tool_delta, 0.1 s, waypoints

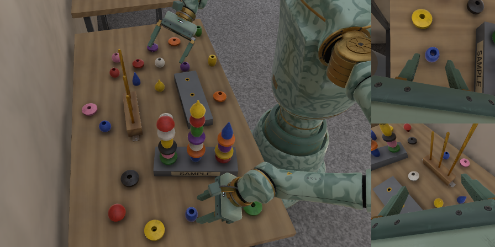R -67 627 816, -47 59 -65, -88 -27 39, 110. L 42 763 316, -64 77 3, 5 1 100, 54. Base. Camera 826, 0 78 62, 100 0 0

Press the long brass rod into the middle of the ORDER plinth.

R451497498500476540500 L500500500 B500500500
